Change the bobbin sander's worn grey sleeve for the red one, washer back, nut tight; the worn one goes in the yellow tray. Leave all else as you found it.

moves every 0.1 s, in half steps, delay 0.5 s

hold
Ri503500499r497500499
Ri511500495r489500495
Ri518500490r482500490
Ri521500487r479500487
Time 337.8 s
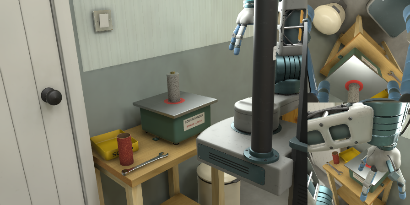C517 R595544564500600500423500437160t500407658i593500658m500593658r407500658e607488500

hold
Ri512500491r488500491
Ri509500493r491500493
Ri507500494r493500494
Rt500501500m500499500
R486502502500520500500t500512500m500488500
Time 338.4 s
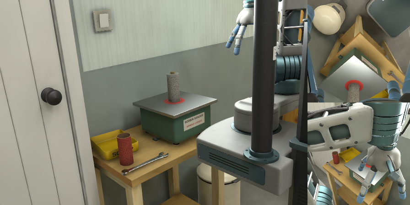C517 R595544564500600500423500437160t500407658i615500646m500593658r385500646e607488500

R466504507500552500500e469504490
R448508512500578500500t500511499m500489499e457508489
R438508511500588500500t500511499m500490499e457510493
R439506509501592498500t500512500m500489500e457510498
R440506512500592500500t500513500m500488500e453512501
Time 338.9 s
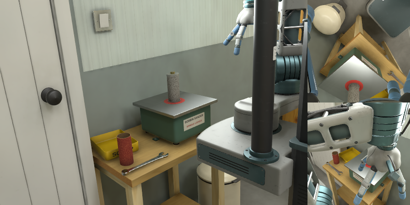C517 R593545564500600500416500446153t500414658i624500638m500586658r376500638e607488500

R437508513500592500500t500513500m500488500e446510502
R438508511500592500500t500512500m500488500e438508500
R439506509500592500500t500512500m500488500e437506502
R439504509500592500500t500512500m500488500e446502508
R439506509500592500500t500512498m500488500e450498512
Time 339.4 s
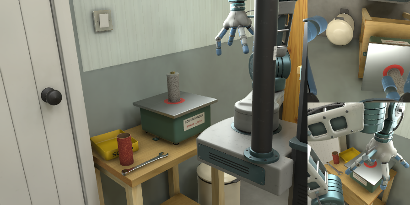C517 R579547567500600500402500518121t500431657i624500638m500571658r376500638e595491499

R438508511500594500500t500512489m500488499e450496512
R437510513500594500500t500511481m500488489
R439510514502592501500t500513475m500488481
R440508512502592501500t500511481m500487472
R440508512500592500500t500510490m500489479
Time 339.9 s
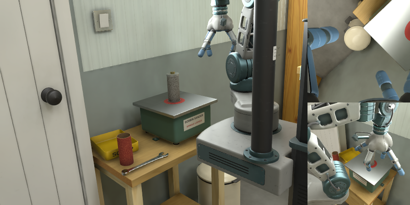C517 R561549570500600500459500591079t500453656i624500638m500552658r376500638e580491500

R440508512500592500500t500509497m500490488
R440510512502594501500t500506499m500490496
R440508512502594501500t500504498i499500501m500498497r501500501
R440508512502592501500t500505496i495500505m500494494r505500505
R438510511500592500500t500501499i499500501m500497498r501500501
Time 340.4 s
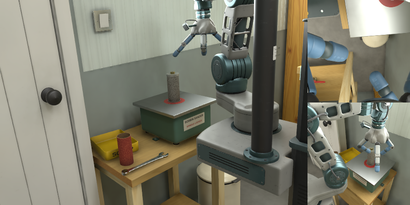C517 R546552573500600499536500593043t500471628i624500638m500533632r376500638e566490505

R438510511500594500500t500503499i497500503m500493497r503500503
R440510512502594501500t500504497i496500504m500492495r504500504
R442512511502592501500t500499501i502500498m500501502r498500498
R455522508502572501500t500496503m500503505
R474536504502538501500
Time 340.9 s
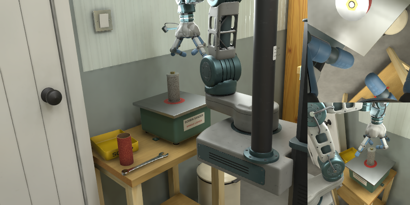C517 R527554576500600499597500524025t500479625i622500640m500523624r378500640e553488509

R490532502502514501500
hold
R500502500
hold
hold
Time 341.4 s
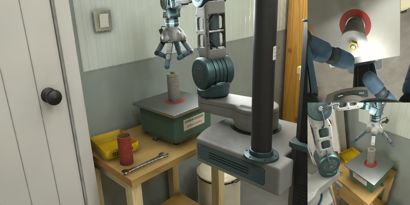C517 R516560579500600500594500465025t500478627i623500639m500522627r377500639e544488512

R498510499500498500500
R495524497500496500500
R493532497500494500500
R494530499
R498524499500498500500
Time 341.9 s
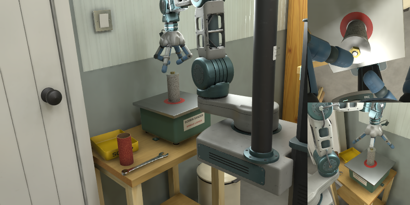C517 R516562579500600500593500463026t500477627i624500638m500523628r376500638e544488512

R500520500
R500520500
R500520500
R500514500
hold
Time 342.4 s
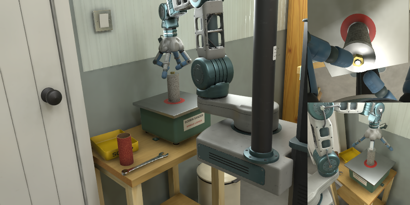C517 R515569578500600500594500466026t500477627i624500638m500523628r376500638e543488514

hold
Rt500500502
R500496500t500504502m500496502
R500490500
R500490500500498500500t500505500m500495500
R500494500500494500500t500505500m500495500
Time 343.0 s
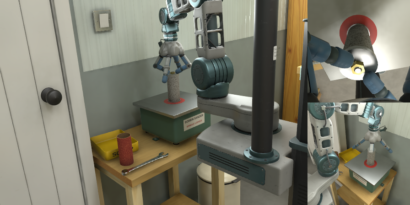C517 R515572578500600500594500466025t500478626i624500638m500522626r376500638e542488514

R500498500500492500500t500505500m500495500
R500500500500488500500t500505500m500495500
R500500500500478500500m500495500e511500505
R500502500500464500500t500502498i499500501m500497497r501500501
R503502499500434500500t500502497i498500502r502500502
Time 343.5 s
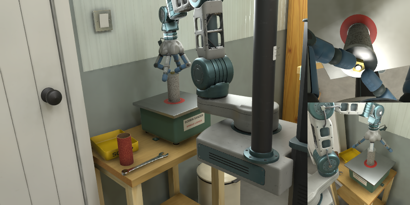C517 R514570578500600500595500469012t500485628i624500638m500516628r376500638e542488514

R500502500500406500500i497500502r503500502
R500502500498392499500i497500502r503500502
R502500501498390499500i497500502r503500502
R502500501500392500500i496500503r504500503
R502500501499392502500
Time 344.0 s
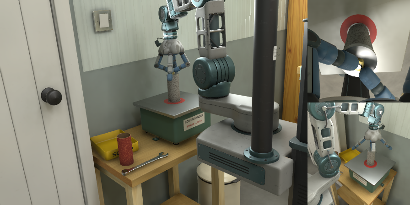C517 R514570578500600500600500509009t500486628i622500640m500514628r378500640e545488515

R502500501499390502500
R502500501500390500500i498500502r502500502
R502500501500392500500i498500502r502500502
R502500501500392500500i498500502m500497497r502500502
R501500503500392500500t500503498i498500502m500496497r502500502
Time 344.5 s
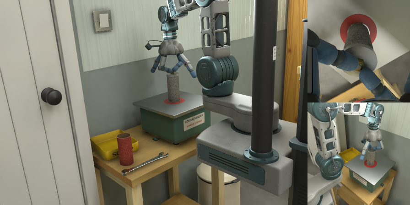C517 R514570578500600500554500584009t500486628i618500643m500514627r382500643e549488517

R501500503500392500500t500504497i497500502m500495496r503500502
R501500503498392499500i498500501r502500501
R501500503500390500500i499500500m500494496
R501500503500390500500t500504496i498500501m500494495r502500501
R501500503500392500500t500505496i497500502m500493495r503500502
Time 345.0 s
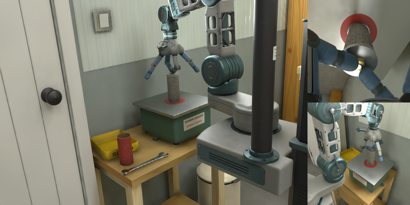C517 R514570578500600500456500590008t500486627i615500646m500514627r385500646e554488520

R501500503498392499500
R501500503500392500500t500505495i497500502m500492493r503500502
R501502503500392500500
R501500503500392500500t500506495i497500502m500491493r503500502
R501500503500390500500
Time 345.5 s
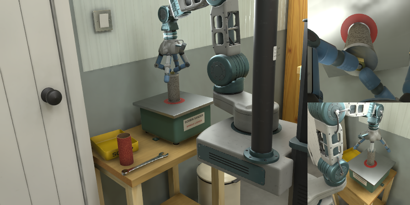C517 R514570578500600500400500509008t500486627i612500648m500514627r388500648e559488523

R502500501500390500500t500507494i497500502m500490492r503500502
R502500501500392500500i497500502m500490491r503500502
R502502501500400500500
R502502501500436500500t500507493i497500502m500489490r503500502
hold
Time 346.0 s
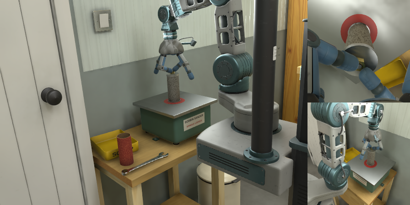C517 R514570578500600500449501414008t500487628i608500650m500514627r392500650e562488526

Rt500508492i497500502m500488489r503500501
hold
Rt500506494m500490491
Rt500502498i501500500m500496497r499500500
R502502501500512500500t500499500i501500499m500501500
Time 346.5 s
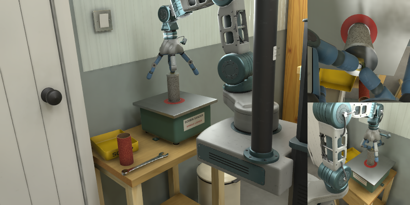C517 R514570578500600501506501400008t500487627i604500653m500514627r396500653e564489528

R502500501500550500500t500497500i501500499m500504500
R499500502499588502500t500496500
R497500501499606502500m500503500
R500500500498610499500t500498500i510500494r490500493
R500500500498608499500i514500490r486500491
R500500500500608500500i513500491r486500490
R500500500500608500500i511500491r489500491e494500493
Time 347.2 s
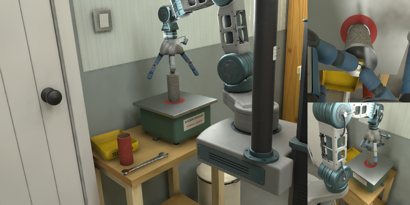C517 R515570578500600501481501402012t500485627i603500653m500516627r397500653e563489527

R501500498500608500500i508500493r493500494
R500500500500608500500r495500496
R498500499500608500500
R500500500500608500500r498500498
R502500501500608500500i501500499
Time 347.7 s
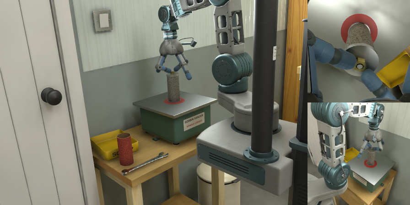C517 R514570578500600500403500474017t500482627i618500643m500518627r381500643e560488525

R500500500500608500500
R500500500500608500500
R500500500500608500500
R500500500500606500500
R500500500500606500500
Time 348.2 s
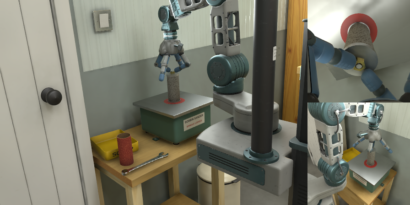C517 R515570578500600500427500568017t500482627i623500638m500518627r376500638e557488522

R500500500500608500500
R500500500500608500500
R500500500500608500500
R500500500500608500500
R500500500500608500500
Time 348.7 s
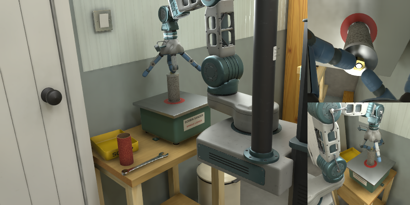C517 R515570578500600500519500598017t500482627i624500638m500518627r376500638e551488519

R500498500502608501500
R500498500502608501500
R500500500500608500500
R500500500500600500500
R500500500500562500500
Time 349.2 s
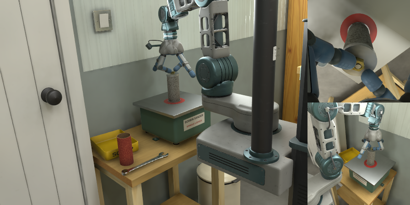C517 R514570578500600499593500536017t500482627i624500638m500518627r376500638e546488516

R500500500500522500500
hold
R500500500
Rt500505500m500495500
R500500500500496500500
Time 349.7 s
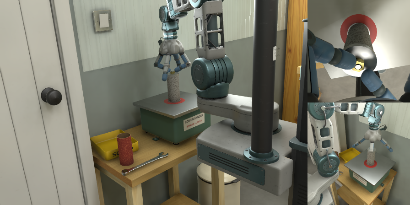C517 R514570578500600500587500451017t500482627i624500638m500518627r376500638e542488513

R500500500500494500500t500505500m500495500
R500500500500492500500m500495500
R500500500500484500500t500501499i499500501m500499499e509498504
R500502500500450500500t500502497i498500502m500497496r502500502
R500502500500414500500i496500504m500497496r504500504
